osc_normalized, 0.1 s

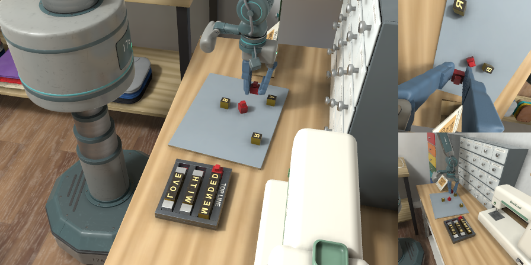R 527 -128 841, 1 0 -100, -98 21 -1, 23. Camera 489 -1059 1581, -8 71 -70, 100 9 -2

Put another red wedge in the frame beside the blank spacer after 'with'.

[-0.042, -0.101, -0.001, 0.003, 0.000, -0.334, 1.00]
